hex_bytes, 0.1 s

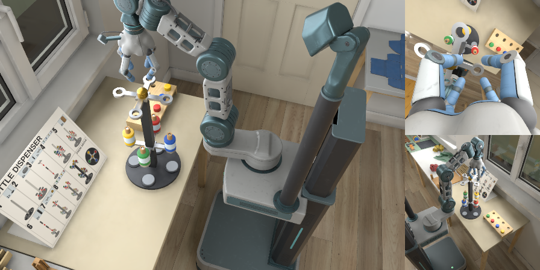R -188 803 900, -2 100 0, 54 1 84, 60, tips 0 -40 156, 39 0 156, 0 39 156, -39 0 156. Base. Camera 1281, 2 78 62, 100 -2 0

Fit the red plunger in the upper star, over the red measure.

8998AD82B80A81C723A548008117FA7E18007F68007E17F681F8007F6800800800
